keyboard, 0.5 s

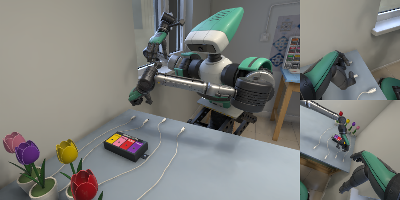R 44 124 869, 0 100 0, -65 0 -76, 96, tips 15 -12 123, 21 106 124, 4 106 125, -13 107 122, -28 104 102. L -45 305 694, 25 88 40, 84 0 -54, 10, tips 18 -29 106, 18 -65 108, 6 -44 74, -10 -40 66, -22 -39 60. Base. Camera 420, -2 38 92, 100 6 0

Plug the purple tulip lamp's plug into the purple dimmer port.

B 14 12 0.0
